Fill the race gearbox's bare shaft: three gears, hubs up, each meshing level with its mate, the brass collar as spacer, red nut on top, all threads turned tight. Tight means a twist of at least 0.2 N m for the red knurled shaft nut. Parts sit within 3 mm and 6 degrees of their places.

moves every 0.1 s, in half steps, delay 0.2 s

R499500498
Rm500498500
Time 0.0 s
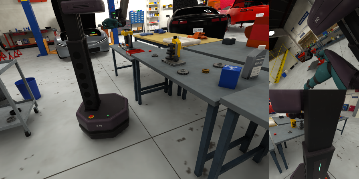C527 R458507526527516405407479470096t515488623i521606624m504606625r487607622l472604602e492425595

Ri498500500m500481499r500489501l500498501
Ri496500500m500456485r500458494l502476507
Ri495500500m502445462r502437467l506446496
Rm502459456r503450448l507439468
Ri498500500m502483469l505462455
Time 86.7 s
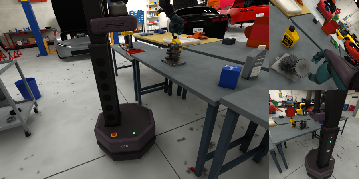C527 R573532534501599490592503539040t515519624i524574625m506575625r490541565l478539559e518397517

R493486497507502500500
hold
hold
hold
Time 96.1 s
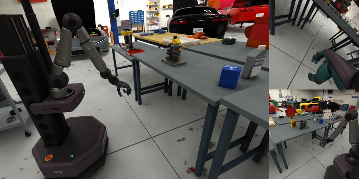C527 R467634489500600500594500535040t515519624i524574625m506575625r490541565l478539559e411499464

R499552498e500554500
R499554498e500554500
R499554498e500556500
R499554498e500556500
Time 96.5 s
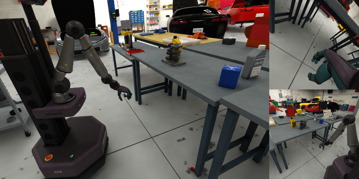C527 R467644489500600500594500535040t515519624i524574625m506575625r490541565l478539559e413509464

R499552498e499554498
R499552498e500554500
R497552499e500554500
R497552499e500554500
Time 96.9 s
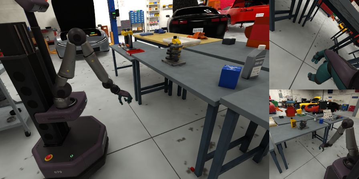C527 R467653489500600500594500535040t515519624i524574625m506575625r490541565l478539559e413518464

R498550501e497552499
R500546500e493550497
R500536500e485544495
R499522498e488528496
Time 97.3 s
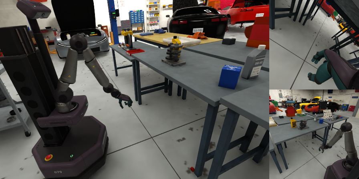C527 R467662489500600500594500535040t515519624i524574625m506575625r490541565l478539559e413527464

hold
hold
hold
B501500500
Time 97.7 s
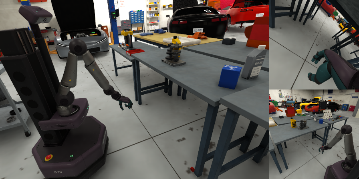C527 R467665489500600500594500535040t515519624i524574625m506575625r490541565l478539559e410532463

B506497500
B515491500
B526485500
B535479500
B543475500
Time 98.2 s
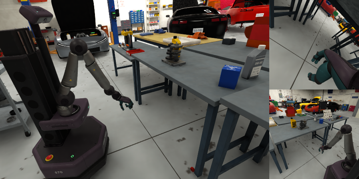C527 R469665488501600500594499535040t515519624i524574625m506575625r490541565l478539559e413532462

B550471499
B555468499
B559466499
B561464500
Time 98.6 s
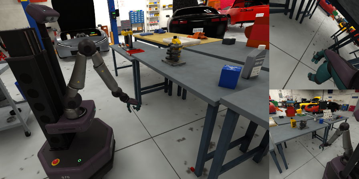C527 R486665478501600500594499535040t515519624i524574625m506575625r490541565l478539559e430532452

B561464500
B560464500
B557466500
B553469500
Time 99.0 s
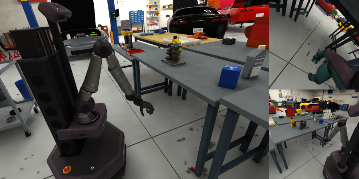C527 R511665464500600500594500535040t515519624i524574625m506575625r490541565l478539559e455532438

B547473499
B540477499
B532482500
B523487500
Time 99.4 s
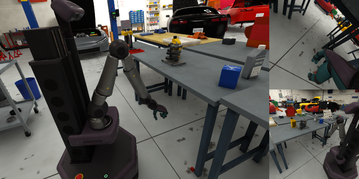C527 R533665451500600500594500535040t515519624i524574625m506575625r490541565l478539559e477532426

B513492500
hold
hold
hold
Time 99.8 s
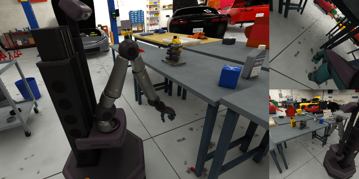C527 R543665445500600500594500535040t515519624i524574625m506575625r490541565l478539559e487532420

hold
hold
Ri500501501
Rt500494502i499509502m499491495
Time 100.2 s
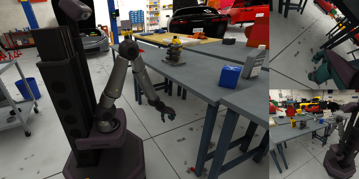C527 R543665445500600500594500535040t515519624i524574625m506575625r490541565l478539559e487532420

Rt500483502i496519502m499475479
Rt500475500i495525499m499473464
Rt500476497i494521496m500481460
Ri498512497m500493473
Ri496505498m501497489
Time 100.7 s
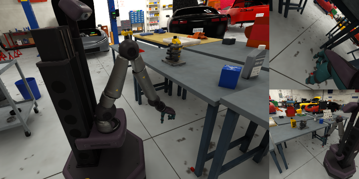C527 R543665445500600500594500535059t515498626i520598627m505547596r490541565l478539559e487532420

Rm501500494
hold
Rt500506501i499497501
R504514495496498498500t500517502i500489502
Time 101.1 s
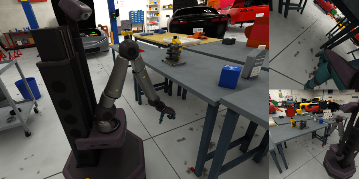C527 R543665445500600500594500535072t515488623i515605624m506543576r490541565l478539559e487532420

R513534490490496495500t500516501i500488501
R523566481483492492500t500513500i500487500
R534592474475490487500t500511500i500490500
R541610468472488485500t500514500i500488500
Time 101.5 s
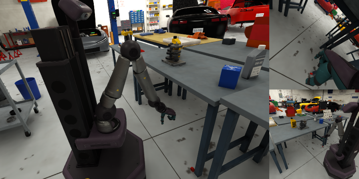C527 R544669444502600497593499536050t515504625i515593626m506544574r490541565l478539559e489534421

R544618465471488483500t500513500i500488500
R544620465470488481500i500489500
R543620466468488482500t500502500i500495500
R543622466468488482500t500501500i500495500
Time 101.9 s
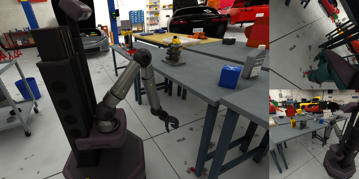C527 R551686439510598483591498542028t515519625i515579625m506544574r490541565l478539559e503547433

R546622467468488482500
R544622465470486481500
R544622465468486482500t500504499i500496499
R543620466468486482500t500501500i500499500
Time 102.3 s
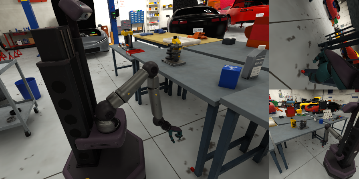C527 R559707432521592466587498549023t515520625i515573625m506544574r490541565l478539559e515569448

R542620469471488483500
R537602472474490485500i500501500
R529582478481492488500
R517550485488494491500
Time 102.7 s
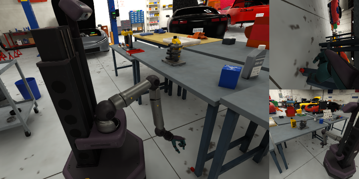C527 R567726427533582453583499556021t515521624i515572625m506544574r490541565l478539559e519595458

R507526493
hold
hold
hold
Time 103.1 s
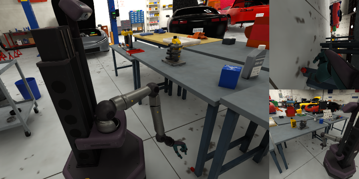C527 R570735424538577448581500559022t515521624i515572625m506544574r490541565l478539559e518610460

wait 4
R501498502
hold
hold
hold
R509510492497502499500t500503500i500498500
R517522485497504499500t500504499
R524534478496506498500t501508498i501493499m500500498r500500498l501500498
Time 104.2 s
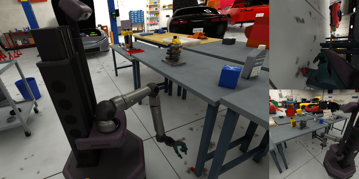C527 R570735424538577448581499559022t515521624i515572625m506544574r490541565l478539559e518611461

R526538474496508498500t500502500i500499500m500499500r500499500l501500500
R528540473496508498500t500505499i500496499m500500499r500500499l500500499
R528542473496508498500t500499500i499500500m500500501r500500501l500500501
R528542473496508498500t500504499i500495499m500500499r500500499l500500499
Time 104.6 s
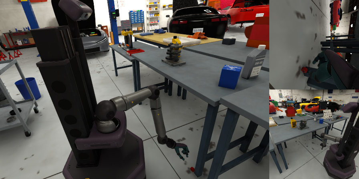C527 R574739421537575446583500556013t516527623i516567625m506544573r490540565l479539558e519616459

R528542473495508496500t500496501i500502501m500500501r500500501l500500501
R527538476495508496500i500503501r500500501
R524534478496506498500
R515522486497504499500
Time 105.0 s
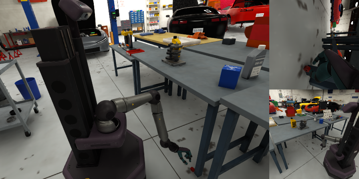C527 R578746416535574442585500552011t515529623i515566624m507543573r490540565l479539558e520624456

R507512493
R503502498
hold
hold
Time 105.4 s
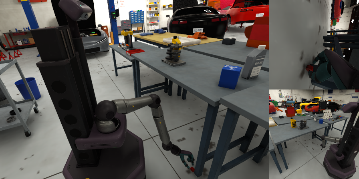C527 R581751414534572440587501550017t515525624i515569625m507543574r490540566l478539559e520630455

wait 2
R502504496
R504508491
R506512487
R506514487
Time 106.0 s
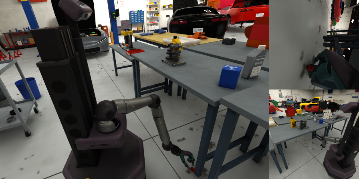C527 R582752413534572440587501550017t515525624i515569625m507544574r490540566l478539559e520630454

R506514487501500497500
R506514487
hold
R503504493
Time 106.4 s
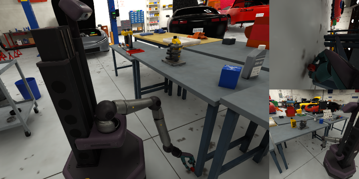C527 R583754411534572440587500550017t515525624i515569625m507544574r490540566l478539559e520633452

hold
Rt500505500i500495500
hold
Ri500495500
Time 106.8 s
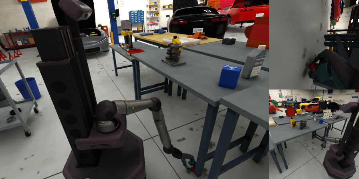C527 R583755410535572440587500550017t515525624i515569625m507544574r490540566l478539559e520635451

Rt500504500i500495500
Ri500495500
Rt499503500i500495500
Rt499503500i500495500
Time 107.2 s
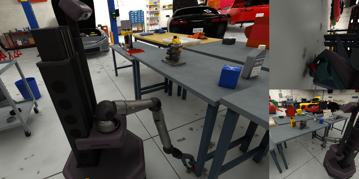C527 R583755410535572440587500550007t516531624i515563626m507544574r490540566l478539559e520635451

Rt500504500i501495500
Rt501500500i500497500
Rt501505498i501494497
Rt501511496i502488495m500500497r500500497l501500497
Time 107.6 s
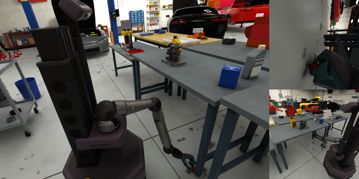C527 R583755410535572440587500550003t515533625i516558626m507544574r490540566l478539559e520635451

Rt501516494i502486494
Rt501515495m500500497r500500497
Rm500500497r500500497l501500498
Rm500500497l501500498
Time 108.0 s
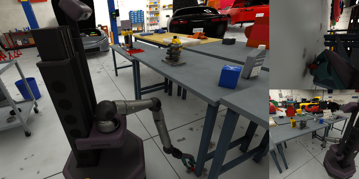C527 R583755410535572440587500550000t515535623i516556625m507544571r490540563l479539557e520635451

Rm500500497r500500497l500500498
Rm500500497r500500497l500500498
hold
Rm500500497r500501497l500501498
hold
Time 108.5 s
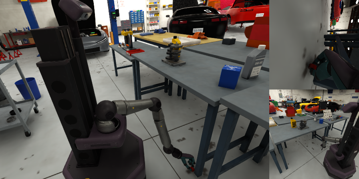C527 R583755410535572440587500550000t515535623i516556625m507544567r491540559l479539554e520635451

Rm500500497
Rm500501498r499501499l500501499
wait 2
R495490508r500502499l500501499
R491482515
R485466528
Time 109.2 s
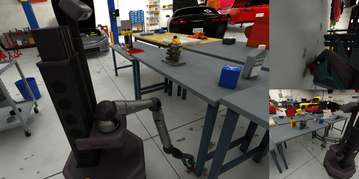C527 R583755410535572440587500550001t515535623i516556625m507545563r490542556l478541551e520635451

R477452538
R463430551504502502500
R451414561510504505500
R436408556522506510500
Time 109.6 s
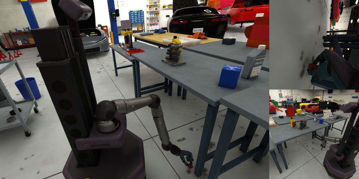C527 R581750415535572440587499550001t515535623i516556625m507545563r490543556l478542551e519630455

R429410544532510513500
R424416529538512516500
R422420522542514519500
R423424520545514519500
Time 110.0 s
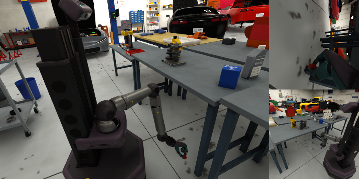C527 R570735424529580448589498546001t515535623i516556625m507545563r490543556l478542551e519612460

R424426519545514519500
R423428517545514519500
R425428516545514519500
R425428516545512519500
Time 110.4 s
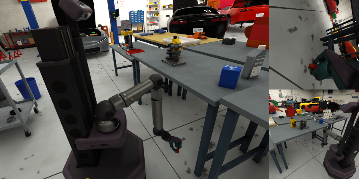C527 R557723428517593467592497539001t515535623i516556625m507545563r490543556l478542551e523591450

R428430516542512519500
R437442513536510516500
R452454511529508513500
R471472506519506507500
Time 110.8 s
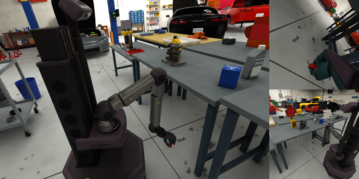C527 R544712432505599490595498531001t515535623i516556625m507545563r490543556l478542551e524575434

R487486501t503514496i502488496
hold
R499500498501500502500
hold
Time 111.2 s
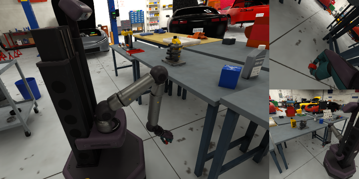C527 R539708433501600500596499528000t516535624i516556625m507545563r490543556l478542551e524569425

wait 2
R500498500
R500494500
R500488500e499490503
R500480500e499482503
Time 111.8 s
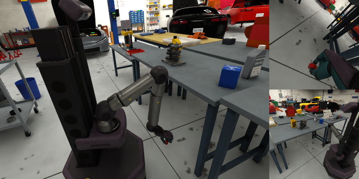C527 R539708433500600500596500528000t516535624i516556625m507545563r490543556l478542551e524569424

R500472500e501474502
R500466500e501468502
R500456500e501460502
R499448498t500513495i502487495e501452502
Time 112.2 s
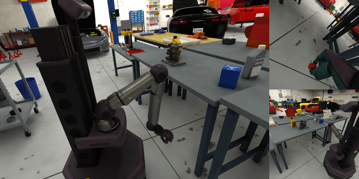C527 R539705433500600500596500528000t516535624i516556625m507545563r490543556l478542551e524566425

R499440498e500442500
R499434498e497436499
R500428500e493428497
R500432500e496434498
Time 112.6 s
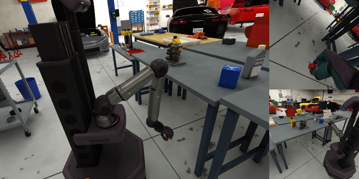C527 R539697433500600500596500528000t515535624i516556625m507545563r490543556l478542551e524558425

R500436500e497438499
R500442500e500444500
R500442500e500444500
R500442500e500444500
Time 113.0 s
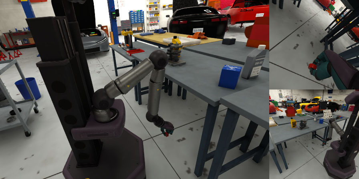C527 R539686433500600500596500528000t515535623i516556625m507545563r490543556l478542551e523547424

R499442498e500444500
R499442498e500444500
R497444499e500446500
R498444501e500448500
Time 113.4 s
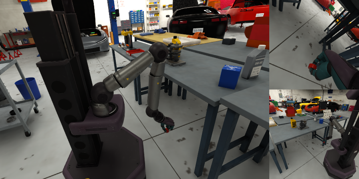C527 R539677433500600500596500528000t515535623i516556625m507545563r490543556l478542551e523538424

R498444501t502513496e500446500
R500444500e500446500
R499444498e502446499
R499442498e500444500
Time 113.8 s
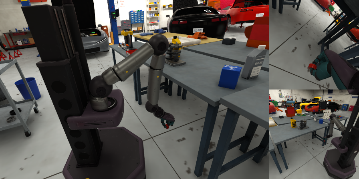C527 R539668433500600500596500528000t515535623i516556625m507545563r490543556l478542551e523529425

R499442498e502444499
R499440498e500442500
R500440500e499442498
R500442500e499442498
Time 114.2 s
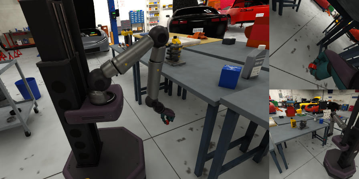C527 R539658433500600500596500528001t515535624i516556625m507545563r490543556l478542551e523520424

R500444500e500446500
R499442498e500444500
R499444498e501446502
R499442498e500444500
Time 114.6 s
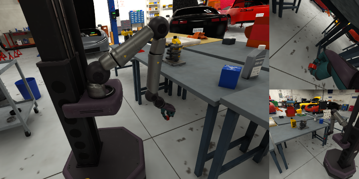C527 R539649434500600500596500528001t515535624i516556625m507545563r490543556l478542551e523510424

R499442498e500444500
R499442498e500444500
R499442498e500444500
R497444499e500446500
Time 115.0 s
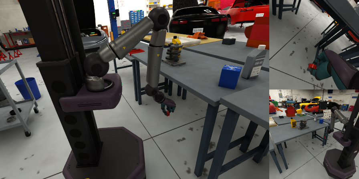C527 R539640433500600500596500528001t515535624i516556625m507545563r490543556l478542551e523501424

R498444501e500446500
R498444501e500446500
R500444500e500446500
R499444498e500446500
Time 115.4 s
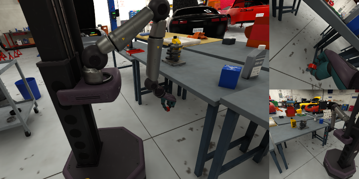C527 R539631433500600500596500528001t515535624i516556625m507545563r490543556l478542551e523492424

R499446498e502448499
R499444498e502446499
R499444498e502446499
R499444498e503446501
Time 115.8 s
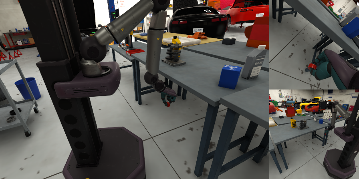C527 R539622433500600500596500528001t515535624i516556625m507545563r490543556l478542551e523483424

R499450498e506452501
R499456498e506460501
R500466500t503514495e506468501
R500474500e503476501
